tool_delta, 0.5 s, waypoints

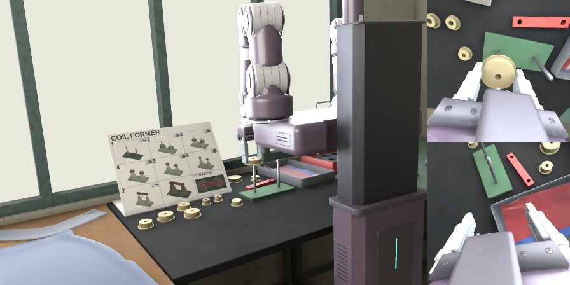R 355 312 1440, -64 73 -22, -30 2 95, 93. L 122 315 1338, 0 100 1, 88 0 48, 57. Base. Camera 460, -1 18 98, 100 7 0

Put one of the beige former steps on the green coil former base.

R500500500 L500500507500500500490
